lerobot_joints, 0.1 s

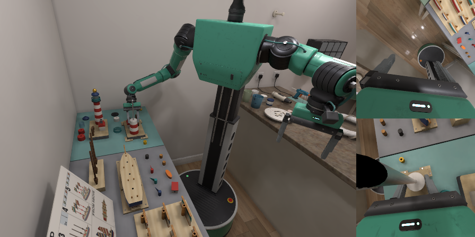R joints -39 32 26 107 73 -67 -74, 296 -464 116, 33 43 -84, 80 -60 1, 49. L joints 45 77 -37 122 87 -102 40, 443 421 451, 0 0 -100, 0 -100 0, 110. Torso joints 904. Base. Camera 1039 357 782, -73 -47 -50, -57 82 7
{"right_j1.pos": -38.8, "right_j2.pos": 31.9, "right_j3.pos": 25.6, "right_j4.pos": 106.8, "right_j5.pos": 73.0, "right_j6.pos": -67.3, "right_j7.pos": -74.2, "right_grip.pos": 44, "left_j1.pos": 44.9, "left_j2.pos": 77.4, "left_j3.pos": -37.2, "left_j4.pos": 121.9, "left_j5.pos": 87.0, "left_j6.pos": -101.8, "left_j7.pos": 39.9, "left_grip.pos": 100, "t1.pos": 904.2, "forward.pos": 0.0, "left.pos": 0.0, "turn_left.pos": 0.0}

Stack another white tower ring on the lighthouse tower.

{"right_j1.pos": -38.8, "right_j2.pos": 31.9, "right_j3.pos": 25.4, "right_j4.pos": 107.0, "right_j5.pos": 72.2, "right_j6.pos": -67.1, "right_j7.pos": -73.7, "right_grip.pos": 55, "left_j1.pos": 44.9, "left_j2.pos": 77.4, "left_j3.pos": -37.2, "left_j4.pos": 121.9, "left_j5.pos": 87.0, "left_j6.pos": -101.8, "left_j7.pos": 39.9, "left_grip.pos": 100, "t1.pos": 904.1, "forward.pos": 0.0, "left.pos": 0.0, "turn_left.pos": 0.0}
